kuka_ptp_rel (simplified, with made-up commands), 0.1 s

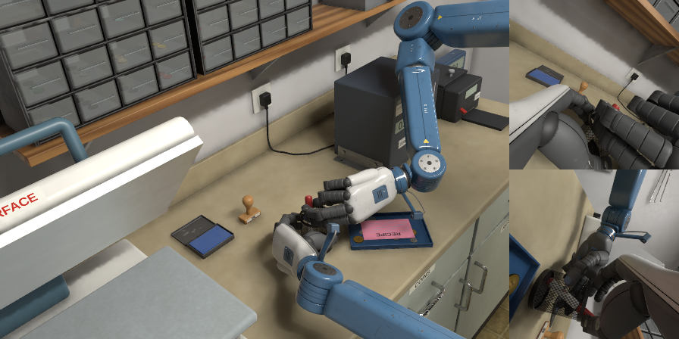R joints 75 53 -122 125 -37 -71 45, 694 -227 117, 86 -40 -31, 46 87 16, 36, tips 21 38 176, 34 95 178, 9 95 178, -14 57 92, -31 57 81. L joints 34 9 -45 73 92 -47 8, 697 -216 61, -47 -80 -37, -86 51 0, 74, tips 22 -18 176, 34 -112 178, 9 -114 178, -15 -61 80, -31 -59 72. Torso joints 495. Camera 756 730 861, 7 -84 -54, -100 -2 -9

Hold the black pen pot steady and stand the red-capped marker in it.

R: PTP_REL {A1 0.30, A2 0.25, A3 0.18, A4 0.56, A5 0.40, A6 -0.01, A7 -0.44}
R: GRIP(36.6)
L: GRIP(59.0)
